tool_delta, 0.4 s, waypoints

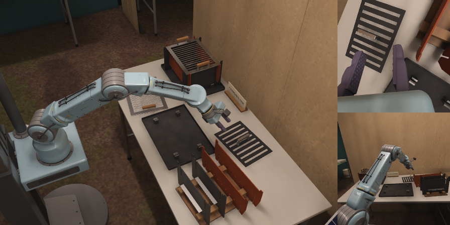R 205 1116 992, 63 74 -24, -43 8 -90, 43. Base. Camera 1300, -2 72 70, 100 2 0

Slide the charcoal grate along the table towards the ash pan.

R465434629526498460500 B500500500
